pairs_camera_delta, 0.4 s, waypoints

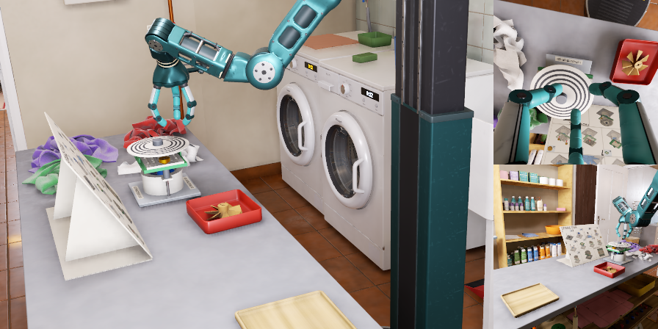R -188 -122 1755, 7 93 35, -3 35 -94, 49, tips 0 -33 152, 29 16 152, -29 17 153. Base. Camera 1514, -7 -94 -35

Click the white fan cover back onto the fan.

done
